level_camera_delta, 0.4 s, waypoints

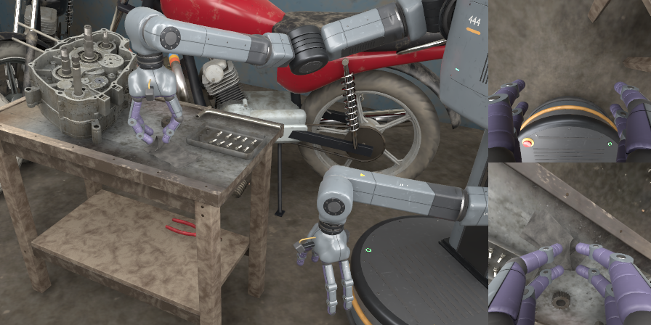R -207 536 1023, 1 100 1, -99 1 -12, 22, tips 22 -21 176, 22 20 176, -22 21 176, -22 -20 176. L 220 872 857, 0 100 0, -33 0 94, 151, tips 22 88 176, 22 -88 176, -22 -88 176, -22 88 176. Camera 1248, 1 52 86, 100 -2 0

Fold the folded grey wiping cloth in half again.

R496500502500496500501t500500500i500500500m500500500r500499500
